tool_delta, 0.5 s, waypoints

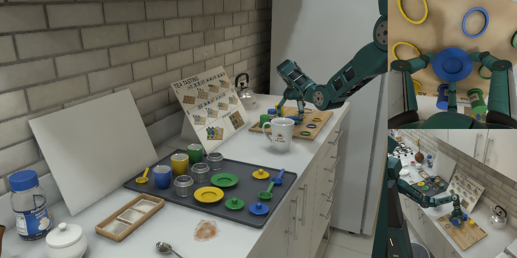R 427 499 1478, 0 100 0, -76 0 -65, 81, tips 0 -48 152, 42 25 152, -43 25 152. Base. Camera 539, -2 34 94, 100 5 0

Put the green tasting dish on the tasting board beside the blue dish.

R500500500500500500513t500493500i505504500m495504500 B500500500
